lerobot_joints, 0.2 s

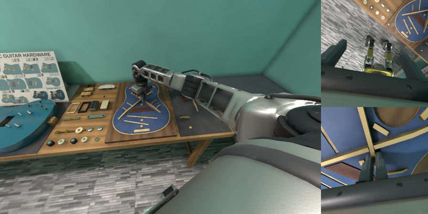R joints 66 20 -64 49 -117 88 6, 584 -207 37, -1 1 -100, 30 -95 -1, 7. L joints 148 15 -132 58 146 -105 30, 458 159 497, 0 0 -100, 0 -100 0, 110. Torso joints 420. Base. Head -31 46. Camera 109 -41 492, 59 -35 -72, -51 -86 0
{"right_j1.pos": 66.4, "right_j2.pos": 20.2, "right_j3.pos": -63.6, "right_j4.pos": 48.7, "right_j5.pos": -117.4, "right_j6.pos": 88.1, "right_j7.pos": 6.2, "right_grip.pos": 6, "left_j1.pos": 148.1, "left_j2.pos": 14.9, "left_j3.pos": -132.1, "left_j4.pos": 58.3, "left_j5.pos": 146.1, "left_j6.pos": -105.5, "left_j7.pos": 29.6, "left_grip.pos": 100, "t1.pos": 420.0, "forward.pos": 0.0, "left.pos": 0.0, "turn_left.pos": 0.0, "pan.pos": -30.9, "tilt.pos": 46.4}

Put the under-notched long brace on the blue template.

{"right_j1.pos": 66.4, "right_j2.pos": 20.2, "right_j3.pos": -63.6, "right_j4.pos": 48.7, "right_j5.pos": -117.4, "right_j6.pos": 88.1, "right_j7.pos": 6.2, "right_grip.pos": 19, "left_j1.pos": 148.1, "left_j2.pos": 14.9, "left_j3.pos": -132.1, "left_j4.pos": 58.3, "left_j5.pos": 146.1, "left_j6.pos": -105.5, "left_j7.pos": 29.6, "left_grip.pos": 100, "t1.pos": 420.0, "forward.pos": 0.0, "left.pos": 0.0, "turn_left.pos": 0.0, "pan.pos": -30.8, "tilt.pos": 46.3}
